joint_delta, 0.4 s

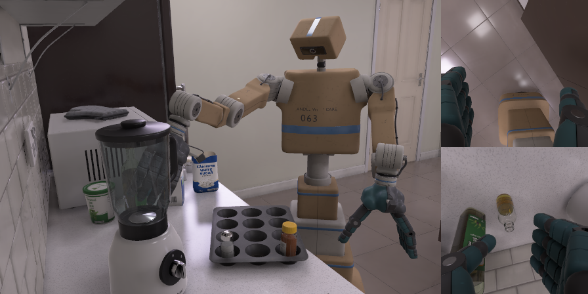R joints 73 33 32 5 -81 -33, 804 -505 1037, 37 -36 -86, 88 44 20, 64, tips 0 -47 180, 43 43 183, 14 43 183, -14 43 183, -43 43 183. L joints 39 3 83 10 -110 104, 610 147 828, 12 -9 -99, 1 -100 9, 156, tips 0 97 180, 43 -93 183, 14 -93 183, -14 -93 183, -43 -93 183. Torso joints 490. Camera 1676 -93 1409, -94 -21 -26, -21 98 -4

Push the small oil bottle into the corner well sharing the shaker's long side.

R505488438500528544499t500500500i500500500m500500500r500500500l500500500
